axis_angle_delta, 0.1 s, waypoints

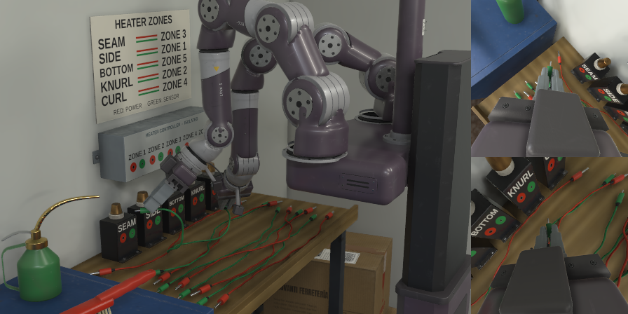R 471 -107 77, 55 -44 -71, -62 -79 0, 10. L 435 252 188, 52 47 -72, 67 -75 0, 8. Base. Camera -485 1351 680, 52 -82 -26, -85 -53 -1

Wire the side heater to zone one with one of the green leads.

right position: 0.0 7.1 0.2; rotation: 0.03 0.04 1.00 12.9; gripper: 0.1
left position: -0.5 -0.2 4.6; rotation: -0.01 0.00 -1.00 12.5; gripper: 0.0
base: 0.0 0.0 0.0
